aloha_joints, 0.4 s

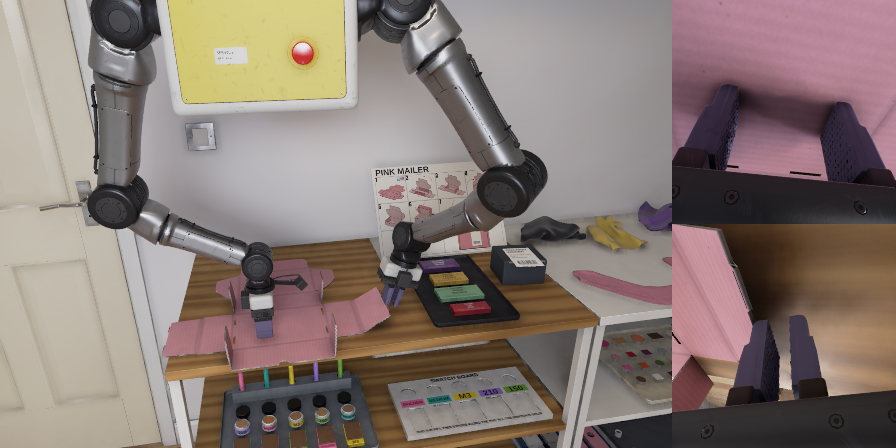R joints -17 35 -36 92 40 -52 16, 186 -242 45, -4 30 -95, 13 -94 -30, 12. L joints 10 23 -89 85 12 -63 2, 138 76 15, 0 0 -100, -99 -13 0, 63. Torso joints 738. Base. Camera -875 -98 677, 93 -1 -37, -2 -100 -3
[0.178, 0.396, -1.561, 1.481, 0.205, -1.095, 0.032, 0.68, -0.291, 0.618, -0.620, 1.609, 0.690, -0.899, 0.285, 0.13, 0.738, 0.000, 0.000, 0.000]

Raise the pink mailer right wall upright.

[0.177, 0.388, -1.561, 1.454, 0.204, -1.073, 0.030, 0.68, -0.317, 0.566, -0.636, 1.734, 0.502, -1.019, 0.435, 0.15, 0.737, 0.000, 0.000, 0.000]
